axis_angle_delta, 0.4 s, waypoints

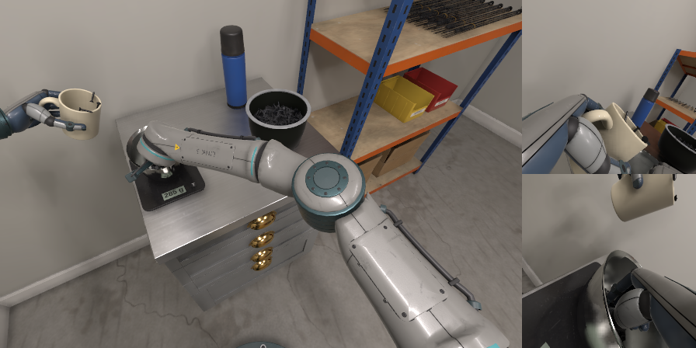R 587 286 42, 17 -2 -98, 73 68 11, 0, tips 17 46 123, 24 53 121, 6 46 123, -9 31 77, -18 32 68. L 609 441 200, 23 -86 -45, -97 -20 -11, 69, tips 15 -4 124, 21 -89 122, 4 -86 123, -13 -86 120, -28 -85 106. Camera 127 2 571, 64 2 -77, 3 -100 0

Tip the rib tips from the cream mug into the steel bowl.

right position: 0.1 0.0 0.1; gripper: 0.0; thumb: -0.1 0.9 -0.4; index: -0.1 -0.4 -0.2; middle: 0.0 -0.4 -0.2; ring: 0.0 -0.1 -0.5; little: 0.2 -0.2 -0.6
left position: -0.1 -0.1 0.1; rotation: 1.00 -0.09 0.02 0.2; gripper: 5.5; thumb: 0.3 -5.4 -1.9; index: 0.0 2.9 -0.1; middle: 0.1 1.8 -0.3; ring: 0.0 0.5 0.0; little: 0.0 0.0 0.1
